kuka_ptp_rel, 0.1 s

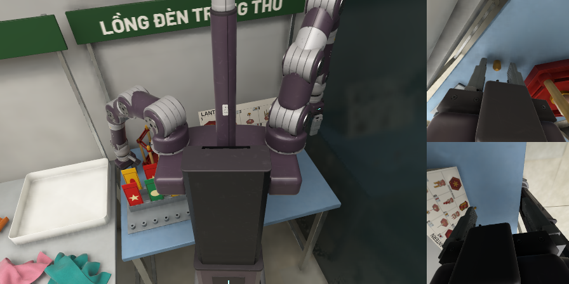R joints 32 15 13 141 1 11 36, 260 -310 379, 0 0 -100, -93 -38 0, 94. L joints 50 96 18 47 0 20 0, 323 504 4, -1 0 -100, 77 -64 0, 44. Torso joints 961. Base. Camera -637 -10 1140, 72 6 -69, 4 -100 -5

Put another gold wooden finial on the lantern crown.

L: PTP_REL {A1 0.00, A2 0.76, A3 -0.29, A4 -0.63, A5 0.00, A6 0.17, A7 0.00}
